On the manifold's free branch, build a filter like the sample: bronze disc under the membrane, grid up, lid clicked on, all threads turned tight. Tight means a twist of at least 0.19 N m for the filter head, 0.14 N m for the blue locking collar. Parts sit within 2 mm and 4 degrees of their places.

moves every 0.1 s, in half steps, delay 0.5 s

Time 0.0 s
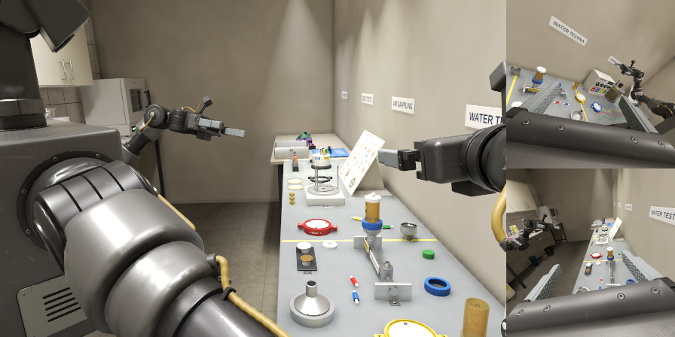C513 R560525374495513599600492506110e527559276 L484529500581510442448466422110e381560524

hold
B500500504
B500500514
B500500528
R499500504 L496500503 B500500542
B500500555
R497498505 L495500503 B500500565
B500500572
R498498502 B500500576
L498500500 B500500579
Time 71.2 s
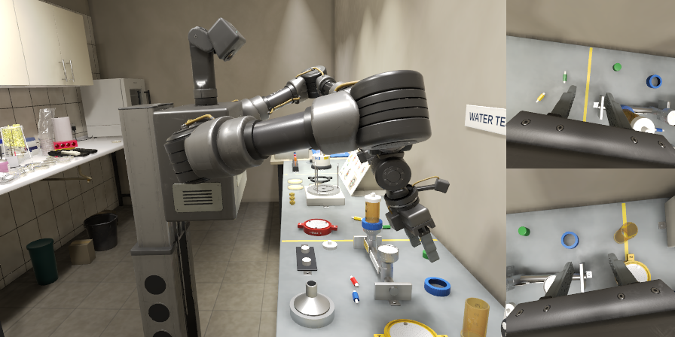C513 R595598426541591501503499400064e548511374 L606582523539591491478500402052e560498583

R507516482
hold
hold
hold
hold
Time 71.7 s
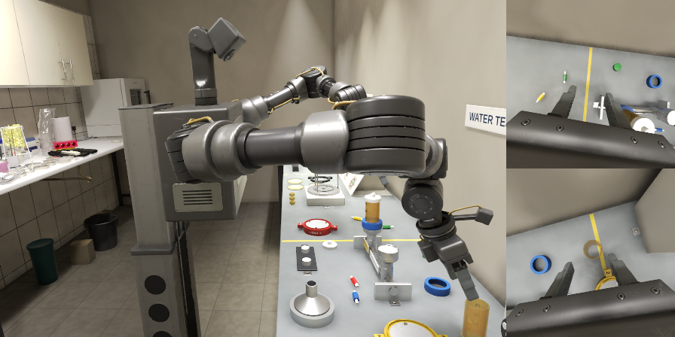C513 R603606405541591494487500401064e542518363 L606582522539592491478500402052e560498583

R506514501
R514530499
R522550498
R526556499502502500500
R526560499
R524558499e516534517
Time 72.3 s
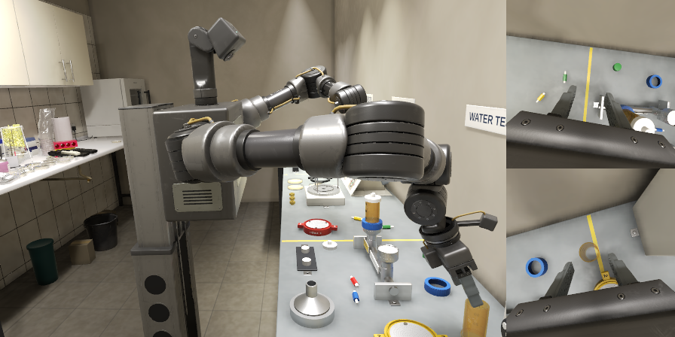C513 R604608403542591494487500401064e542520362 L606582523539591491478500402052e560498583

R520550498
R516536499
R510520498
hold
hold
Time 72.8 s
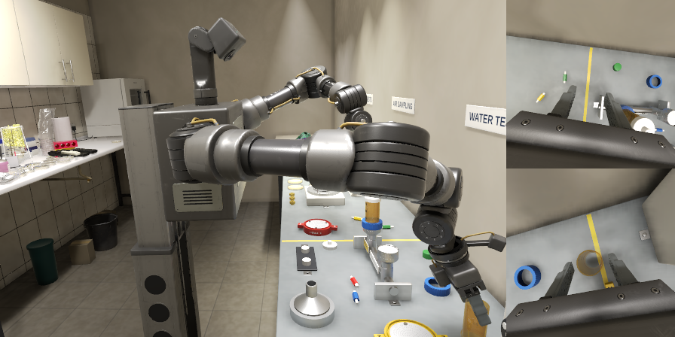C513 R609619403542591494486500401064e544527365 L606582523539592491478500402052e560498583

hold
hold
hold
R500500502500500500474
hold
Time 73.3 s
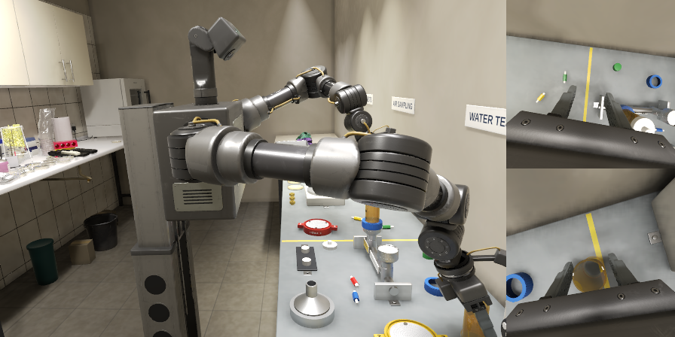C513 R612626402542591494486500401064e546532367 L606582523539592491478500402052e560498583

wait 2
R498496500500500500495
R498484500
R497470505500498500500
R489456517500496500500
R478446533500492500500
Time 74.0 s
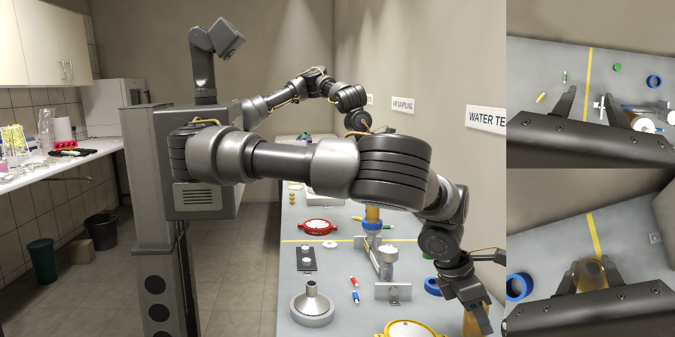C513 R612626403542591494486500401041e546532367 L606582523539591491478500402052e560498583

R466434554500486500500
R457428568500482500500
R449424580500480500500
R446426585500480502500e510440527
R446428585500478502500
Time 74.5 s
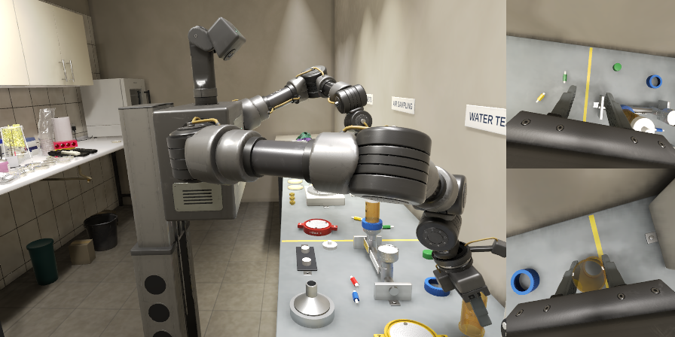C513 R610620404542591495487500401041e546529367 L606582523539592491478500402052e560498583

R444430587500476502500
R443434589500476500500
R441440592500478500500
R439450592500480500500
R441462590498482502500
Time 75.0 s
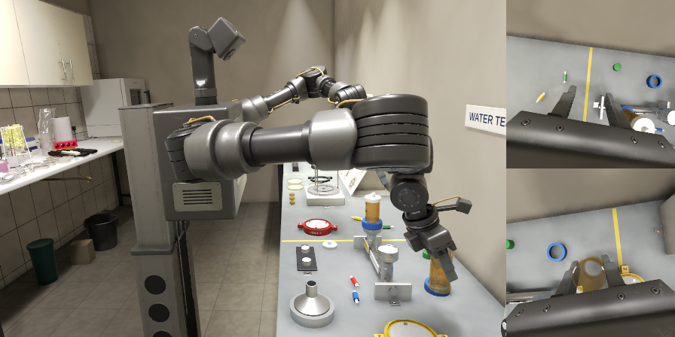C513 R600604421542591501502501400041e546518369 L606582523539592491478500402052e560498583

R449488578498484502500
R461510561500488500500e521492555
R477526535
R491524516
R496516503
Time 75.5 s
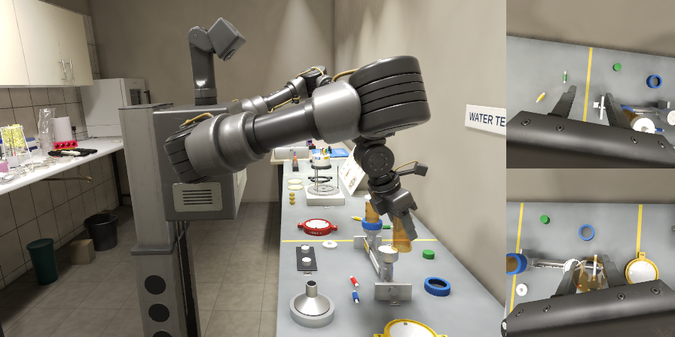C513 R586590442542590509520500402041e549506378 L606582523539592491478500402052e560498583

hold
hold
R500500500
hold
R506504501
